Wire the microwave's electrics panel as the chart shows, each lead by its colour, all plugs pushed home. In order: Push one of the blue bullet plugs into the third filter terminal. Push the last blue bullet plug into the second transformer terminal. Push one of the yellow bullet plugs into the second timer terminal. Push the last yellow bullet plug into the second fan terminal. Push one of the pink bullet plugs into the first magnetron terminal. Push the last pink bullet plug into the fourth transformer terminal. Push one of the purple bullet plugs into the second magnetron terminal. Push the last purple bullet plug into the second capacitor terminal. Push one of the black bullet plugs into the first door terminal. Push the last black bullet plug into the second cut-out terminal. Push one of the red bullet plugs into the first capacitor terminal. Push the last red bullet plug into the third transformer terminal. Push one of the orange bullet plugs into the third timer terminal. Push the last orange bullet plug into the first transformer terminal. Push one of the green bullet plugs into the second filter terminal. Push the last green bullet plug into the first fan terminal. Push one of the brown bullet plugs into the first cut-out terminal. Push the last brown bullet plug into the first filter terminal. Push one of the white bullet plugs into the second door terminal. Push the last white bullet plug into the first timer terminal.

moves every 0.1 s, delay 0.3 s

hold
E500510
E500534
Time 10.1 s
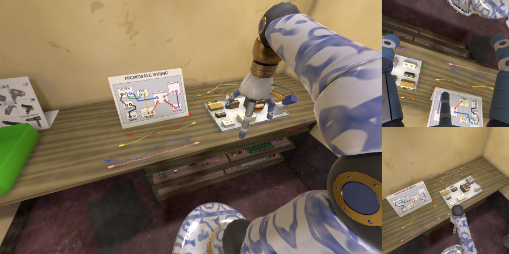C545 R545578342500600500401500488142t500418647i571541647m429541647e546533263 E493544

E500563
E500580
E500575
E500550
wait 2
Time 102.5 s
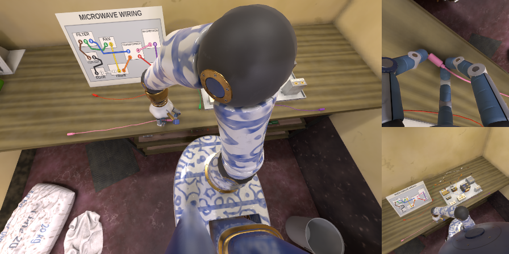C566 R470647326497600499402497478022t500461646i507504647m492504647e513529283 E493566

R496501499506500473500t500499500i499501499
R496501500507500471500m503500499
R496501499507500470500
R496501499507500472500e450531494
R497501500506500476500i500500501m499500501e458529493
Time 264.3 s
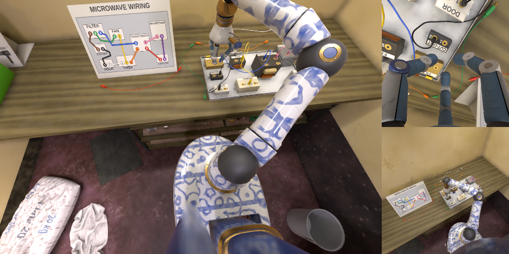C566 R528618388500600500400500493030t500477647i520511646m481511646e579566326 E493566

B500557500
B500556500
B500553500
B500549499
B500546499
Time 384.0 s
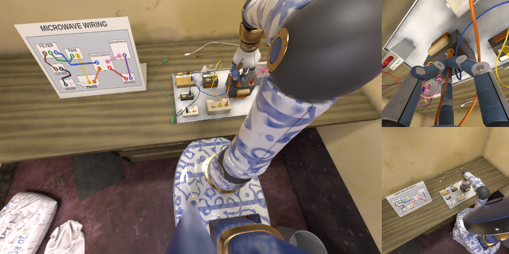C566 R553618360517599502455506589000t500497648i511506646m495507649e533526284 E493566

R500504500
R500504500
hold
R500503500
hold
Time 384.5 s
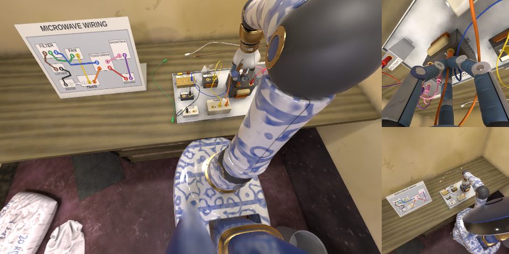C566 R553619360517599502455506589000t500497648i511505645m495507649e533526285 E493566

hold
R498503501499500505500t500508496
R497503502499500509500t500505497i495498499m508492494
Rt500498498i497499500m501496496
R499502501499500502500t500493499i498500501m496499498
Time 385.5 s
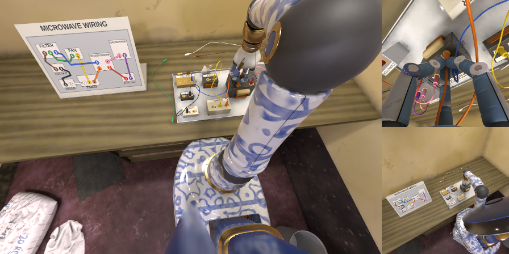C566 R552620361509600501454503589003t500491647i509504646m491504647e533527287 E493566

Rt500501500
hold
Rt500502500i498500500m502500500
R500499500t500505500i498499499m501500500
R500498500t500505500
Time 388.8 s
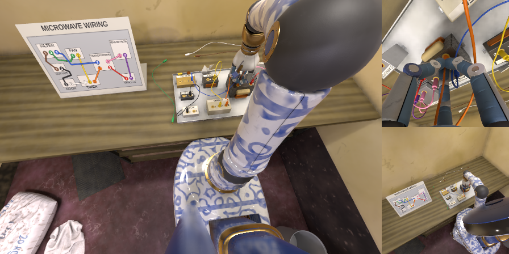C566 R552622361509600502454502589000t500492646i506503645m491502647e533527288 E493566

R502502501
hold
R501503500
hold
Ri486493492m515494492
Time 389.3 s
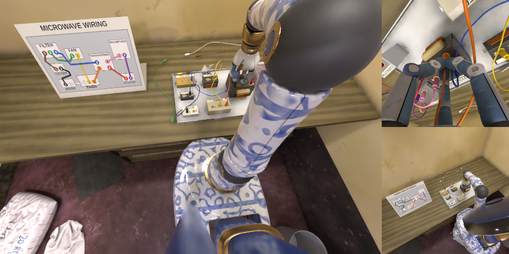C566 R552621361509600501454503589000t500492646i507503646m491503647e533527287 E493566

Rt500505497i492497495m509497494
Rt500493499i504503499m498504498
Rt500486500i512508500m490508499
R501502500t500485501i513509501m489508501
Rt500491501i512508501m491506501
Ri505503501m496503501
Rm499501500
hold
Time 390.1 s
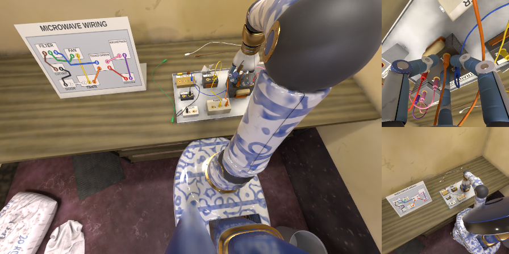C566 R552622361509600501454503589025t500478647i517510646m482510646e533527287 E493566

Ri499500500
hold
R500499500
R500498500
R500492500
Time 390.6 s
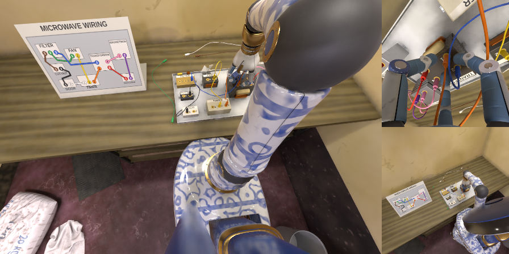C566 R552622361509600501454503589030t500477647i520512647m480512647e533527287 E493566

R500485500
R500480500500500501500
R500479500
R500478501500500502500
R500477500499500502500
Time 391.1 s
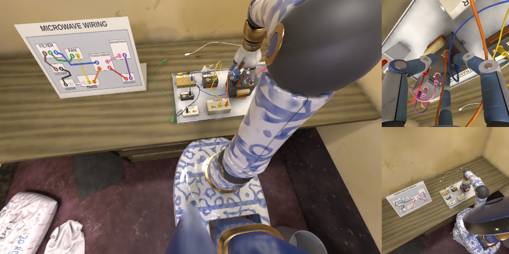C566 R552617361509600501454503589030t500477647i520512647m480512647e533527286 E493566

R501476500499500502500
R501476501500500502500
R501483501m499498500
Rm500499500
hold
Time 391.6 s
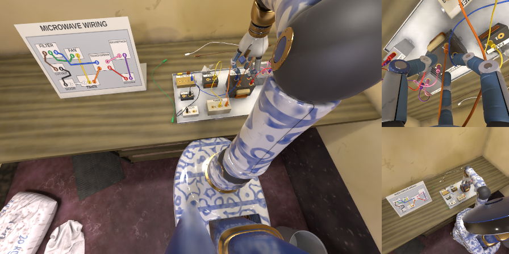C566 R552606360505600500454503589030t500477647i520512647m481512647e534526283 E493566

hold
hold
hold
hold
hold
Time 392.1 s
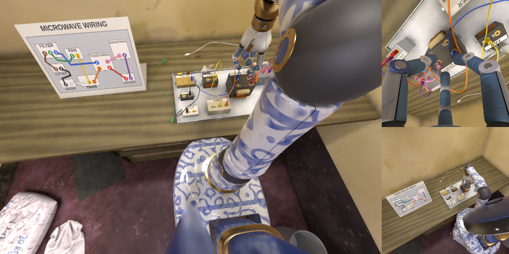C566 R552603361505600500454502589030t500477647i520512647m480511647e534526282 E493566

hold
hold
hold
hold
hold
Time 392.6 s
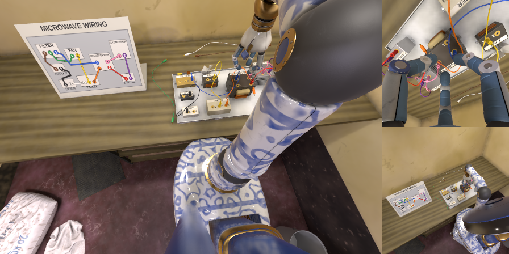C566 R552603361505600500454502589030t500477647i520512647m480511647e534526282 E493566

R507501496500499501500t500502500i499499500m502499500
R515503491500497501500t500503499i497498499m503498499
R524504486500496502500t500506498i492495497m508496497
R530506483499495502500t500501500i499499500m501499500
R532511482499495502500t500504499i496497498m505498498
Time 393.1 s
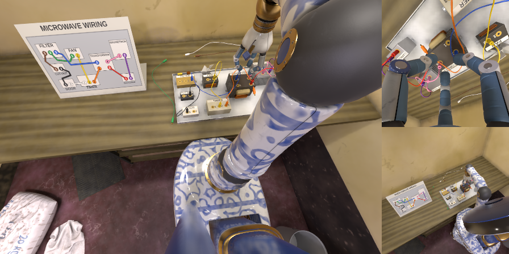C566 R554604360504600500453502588028t500478647i519511647m481511647e535526282 E493566

R531516483500495501500t500499501i502501501m498502501
R526524487500496501500i502501501
R519531492500497501500
R512536498
R507535501m499500501
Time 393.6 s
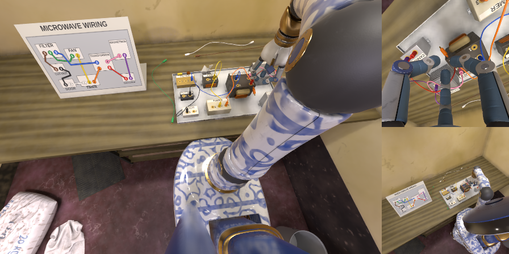C566 R569610351500600500445500584019t500482646i515508645m485509645e537526280 E493566

R504528502
R502520502
R501510501
R500503500
hold
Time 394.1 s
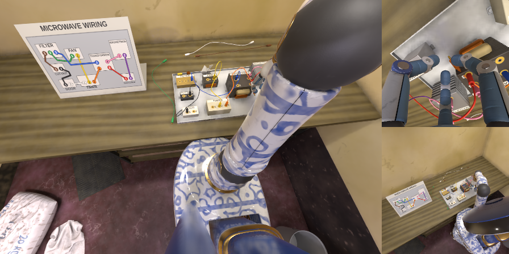C566 R574627350500600500444500583023t500481646i517509646m483510647e537527288 E493566

hold
R499504503
R498508505
R498510506
R498509506
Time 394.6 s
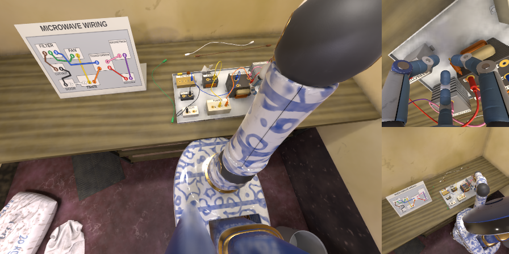C566 R574628351500600500444500583023t500481646i517509646m483510647e537527290 E493566

R498509506
R498509506
hold
hold
R500500500
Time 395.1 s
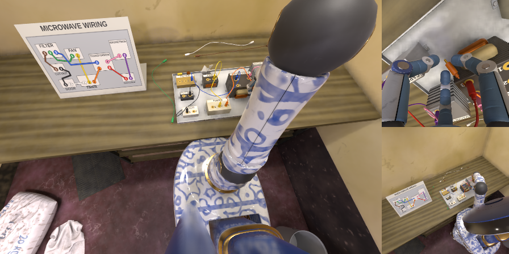C566 R573633354500600500444500583023t500481646i517509646m483510647e536529294 E493566

hold
Ri497499500m503498500
hold
Ri497499500m503498500
Rm503498500
Ri498500500m504498500
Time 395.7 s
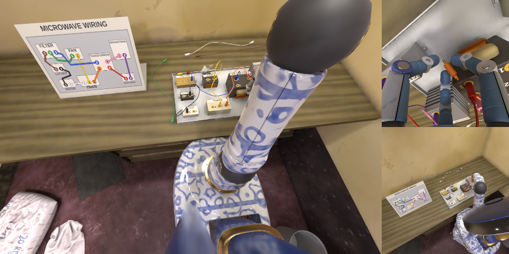C566 R573634354500600500444500583023t500481646i517509646m483510647e536529296 E493566

Ri498500500m504498499
Ri498500500m505497499
Rm505497498
Rm505497498
Rm505498498
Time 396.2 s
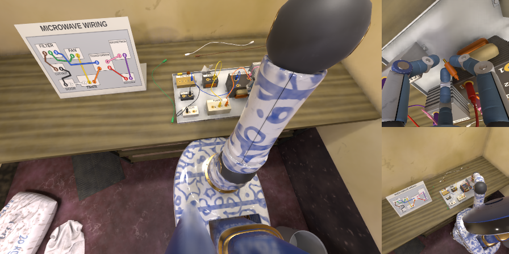C566 R573634354500600500444500583017t500481646i514508647m488507647e536529296 E493566

Ri497499499
Rm503500499
hold
R500499499i496499499
R501495496500501500500
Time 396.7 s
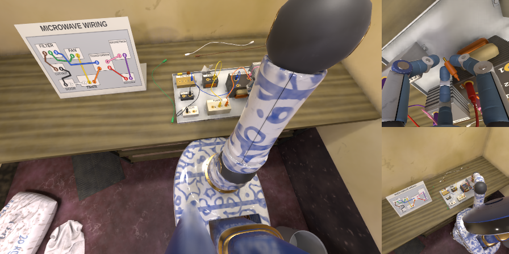C566 R573634354500600500444500583015t500481646i515508647m491504646e536529296 E493566

R501491493500503500500
R500491489500505500500
R499495486499507500500
R497500484499508500500
R497502484500508500500
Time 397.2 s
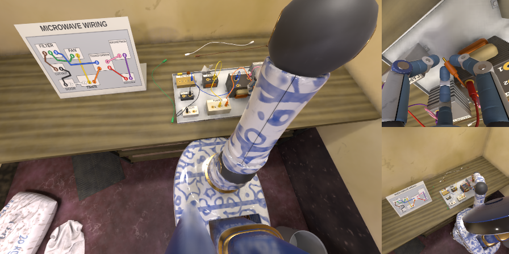C566 R573633353500600500445500584015t500481646i515507647m491504646e536528294 E493566

R497504485500507500500
R497505485499507500500
R496506486499506500500
R495508487500506500500
R496509488500505500500
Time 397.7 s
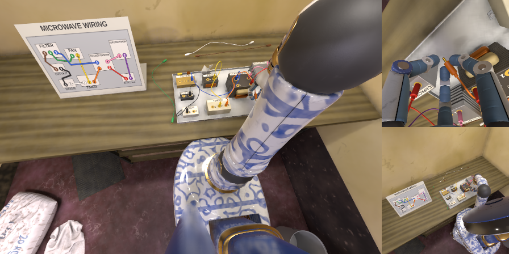C566 R572632345500600500457500590015t500480646i515508647m491504646e537527286 E493566

R496510489500505500500
R495511491500504500500
R495512495500504500500
R495512501
R497510507
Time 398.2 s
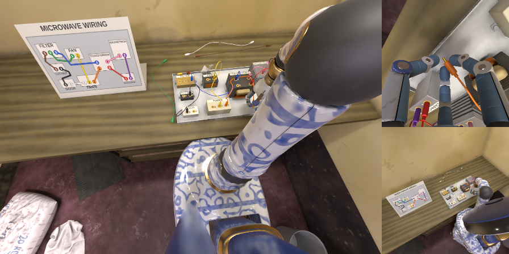C566 R570637338500600500467500594015t500480646i515508647m491504646e537526282 E493566

R498506506
hold
hold
hold
hold
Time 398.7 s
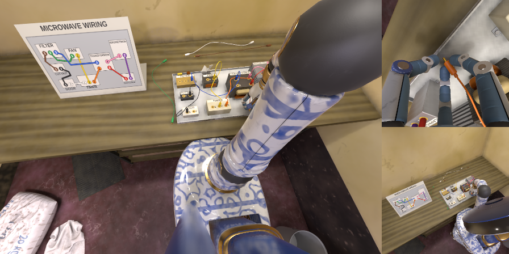C566 R568642339500600499470500595015t500480646i515507647m491504646e537527286 E493566

R500500501i497499499m502500499
R500501502i499500500m501500500
Ri501500500m499500500
Rt500498500i501501500m499501500
Rt500497500i502501500m498501500
Rt500497500i502502500m498502500
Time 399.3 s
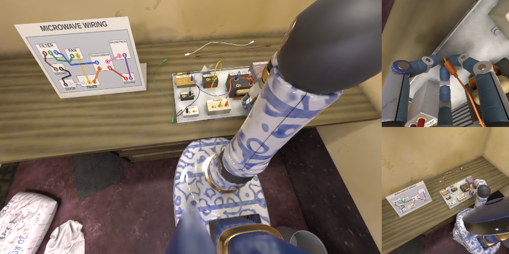C566 R568643339500600500470500595015t500480646i515508648m491504646e537527287 E493566

Rt500497500i503502500m497502500
Rt500499500i503502499m493505500
Rt500502500i501501499
hold
hold
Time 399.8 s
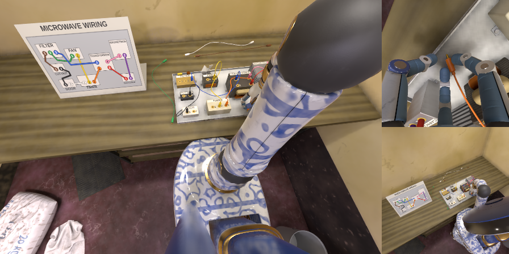C566 R568643340500600500470500595023t500477647i518510648m488506646e537527287 E493566

Rm499501500
hold
hold
hold
hold
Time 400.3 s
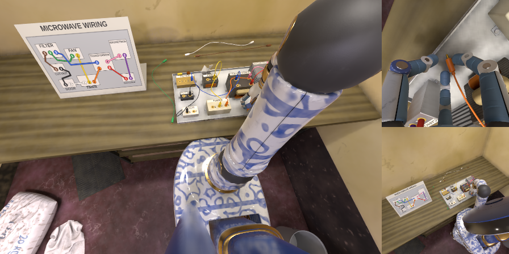C566 R568643339500600500470500595026t500479647i519510647m482510646e537527287 E493566

hold
hold
R500499504500501500500t500498500i501501500m498501500
R500499508500502500500t500497500i502502500m497502500
R500499510500502500500
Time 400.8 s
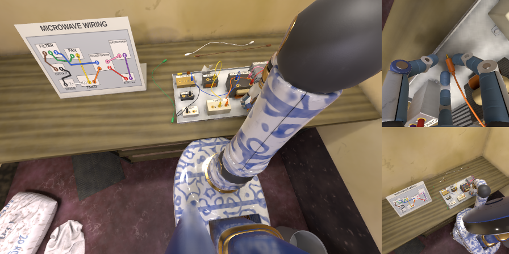C566 R568643339500600500470500595026t500479647i519510647m482510646e537527287 E493566

R500498509500502500500
R500498509500502500500
R500499509500502500500
R501499509
R501498509500501500500
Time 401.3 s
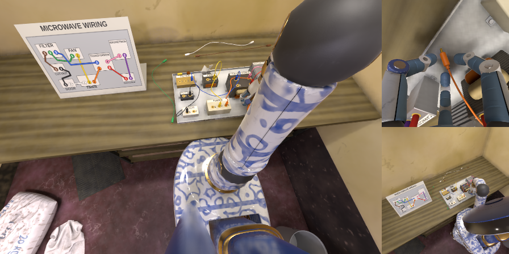C566 R568642344500600500473500596032t500476647i521512647m479512646e536527290 E493566

hold
hold
hold
hold
Ri492495500m507496501
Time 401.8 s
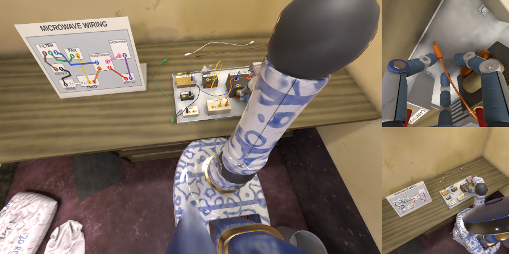C566 R568641347500600499475501597032t500476647i521512647m479512646e536528293 E493566

Ri493496501
Ri493496501m507496501
Ri492496500m507496500
Ri492496499m508495499
hold
Ri497498499
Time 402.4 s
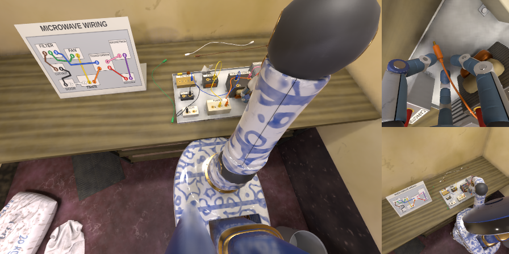C566 R568641347500600499475501597023t500476647i515508648m485509648e536528293 E493566

hold
hold
R497498498500505500500
R494497496500509500500
R493496495500511500500
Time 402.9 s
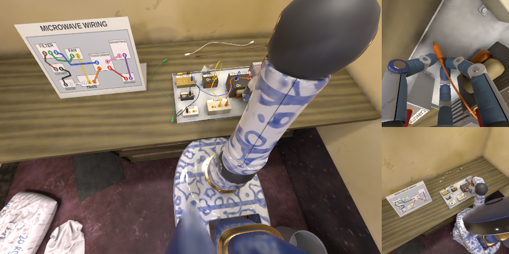C566 R568641347500600499475501597012t500476646i507504647m492504647e536528293 E493566

R494496496500510500500
R496498497500506500500
hold
hold
hold
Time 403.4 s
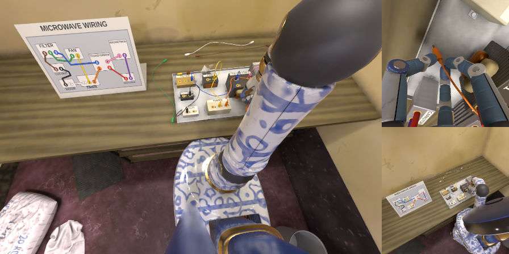C566 R565640345500600500490500599012t500476646i507504647m492504647e535527289 E493566

hold
hold
R500499500500502500500
R502500500500509500500
R503501500500515500500
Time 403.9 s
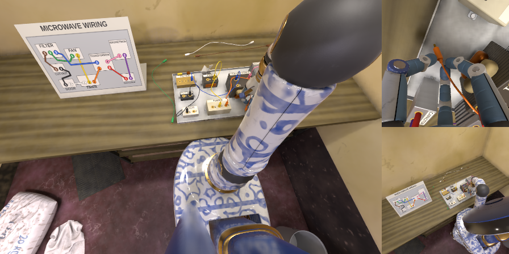C566 R565640345500600500490500600012t500476646i507504647m492504647e535527289 E493566

R503502500500512500500
R501501500
hold
hold
hold
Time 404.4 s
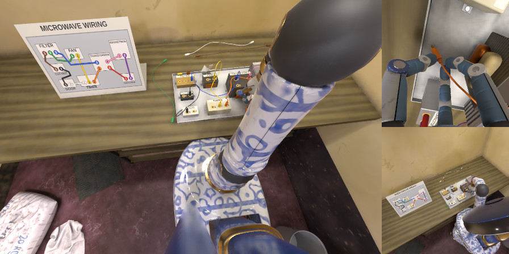C566 R566640345500600500506500600012t500476646i507504647m492504647e535527290 E493566

hold
Rt500505500i495497500m505498500
hold
Rt500505500i494497499m506497499
Rt500501500i496498498m504498498
Rt500505498i491495495m508496495
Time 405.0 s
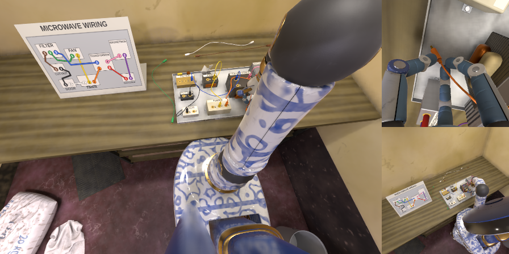C566 R566640345500600500506500600010t500477647i507504647m493504647e535527290 E493566

Rt500507497i489494494m510495494
Ri489495494
hold
hold
hold
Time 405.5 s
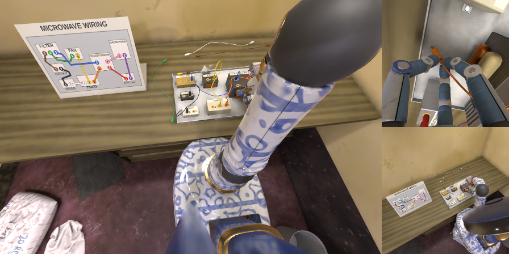C566 R566640345500600500506500600005t500481647i505502648m494502647e535527290 E493566

R498490499500505498500
R495480499501510496500
R493473498502512494500
R492470498502514493500
R491468500502517492500
R490469502503520492500
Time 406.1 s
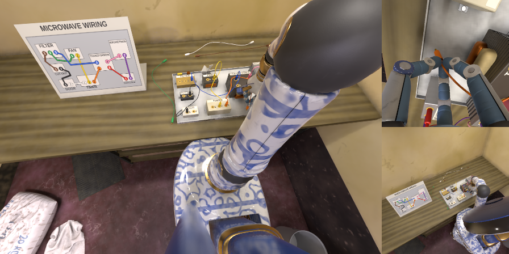C566 R565636345502600500513500599002t500485645i505500648m494500647e536527285 E493566

R489475508505524490500
R487480514507528488500
R486483517508529487500
R486484517510529488500
R486488519512529488500
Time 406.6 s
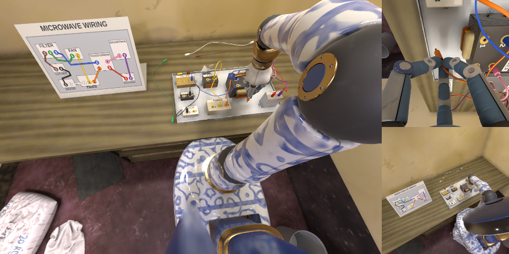C566 R561621346518598503544489589002t500485645i505500648m494500647e538525272 E493566

R487493521513528488500
R489499522513525489500
R492503520512519491500
R496503512507511495500
hold
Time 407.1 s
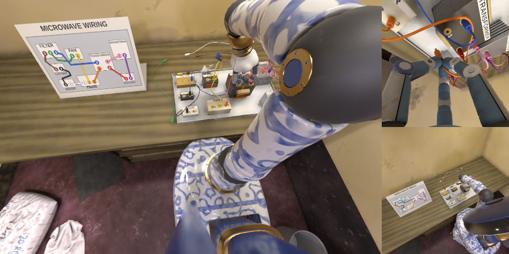C566 R554613356541591505576462552002t500485645i505500648m494500647e533526278 E493566

R500500500501500500500
hold
hold
R499503501501500504500
R499506501501500508500
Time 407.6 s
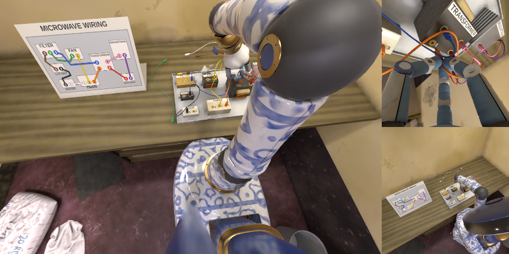C566 R552614361550586507581451533002t500485645i505500648m494500647e530526284 E493566

R500507500501500507500
R501505500501499504500
R502504499
R502503499500500501500
R502503499
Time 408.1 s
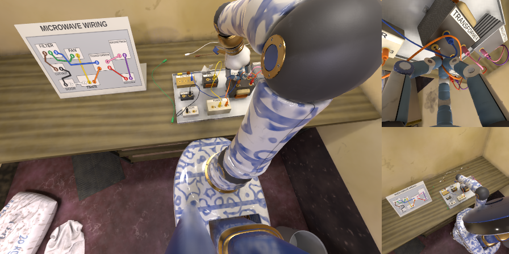C566 R552616362543590508584457532001t500485645i505500648m494500647e531526283 E493566

R502502499
R502502499
R502503500
R501504500
R500504500
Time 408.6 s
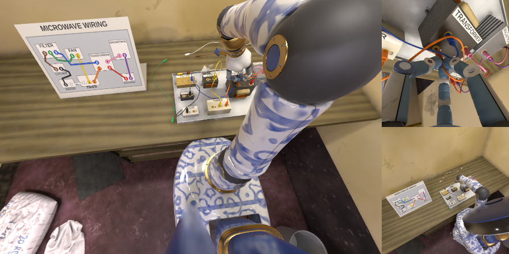C566 R553618361541591509585458533001t500485645i505500648m494500647e532526283 E493566

hold
R500503501
hold
R500502500
Rm511497495
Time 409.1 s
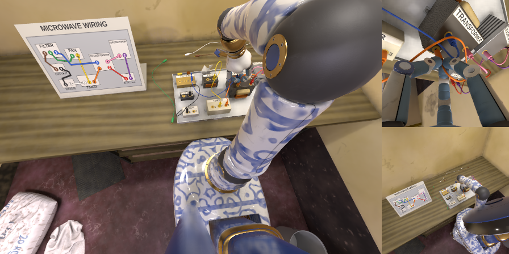C566 R553619361541591509585458533001t500485645i505500647m494500647e531526283 E493566

R500502500499500501500
R500503500498500506500t500502500i494499496m507499496
R500504499497500512500t500502501i501503498m500503498
R501503499497500516500t500502502i506506499m495506499
R501502500497500517500i507505500m494505500
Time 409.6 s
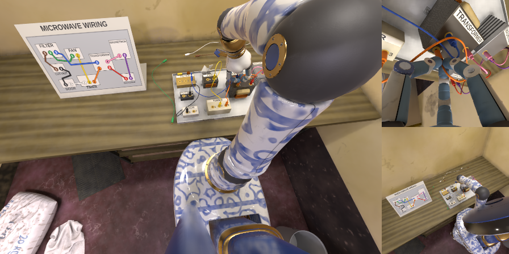C566 R553619361541591509585459533001t500485645i505501647m494500647e531526283 E493566

R502501501497500516500i508504501m494504500
R502501501497500515500i507502501m497502500
R501500501498500510500i506501501m499500500
Ri505500501m501499500
hold
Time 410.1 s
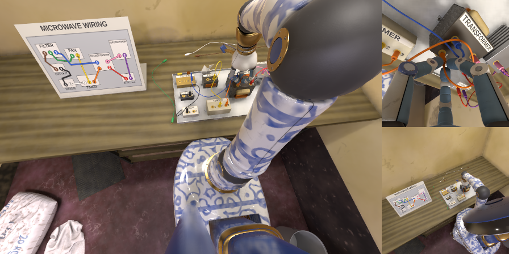C566 R552620361517599504592483534009t500487647i509507646m489507646e533526284 E493566

hold
R500499501t500503500i500499501m502499501
R500498500t500506500i497497500m504498500
Ri496497500m504498500
Ri495497500m505497500
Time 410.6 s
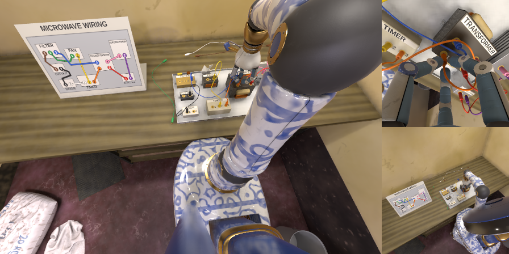C566 R552620361508600502594492534012t500487647i514508647m489506646e534527286 E493566

R500502501t500500499i496497500m501499500
R501504502i495497500m500499499
R501507502i495497500
R500508501t500504498i497498498m506496497
R500509500t500508497i494495495m511494495
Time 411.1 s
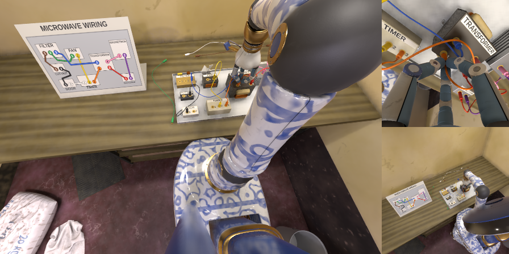C566 R552620361508600502594492534003t500491647i507505647m491506648e534527286 E493566

R500510499t500507497
R501511500
R502512500t500506498m509494495
hold
R502511500
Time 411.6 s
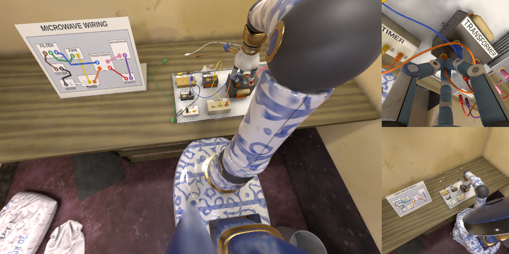C566 R552622361508600502594492534001t500492646i505505646m492506647e534527287 E493566

R501506500
R501501500
R501500500
R501501500500500500500
Rt500508496i493495495m511493494
Ri492494494m512492493
